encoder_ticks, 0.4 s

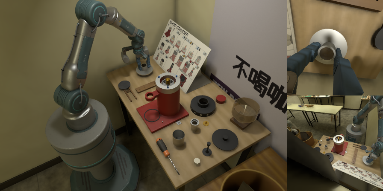R joints -35 33 107 0 40 -55, 466 300 45, 0 0 -100, -100 1 0, 43. Torso joints 62. Base. Camera 206 -814 980, 15 67 -73, 94 -32 -10
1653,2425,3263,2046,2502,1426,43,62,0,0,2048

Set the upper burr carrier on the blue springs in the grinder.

1667,2393,3270,2051,2527,1419,33,62,0,0,2048
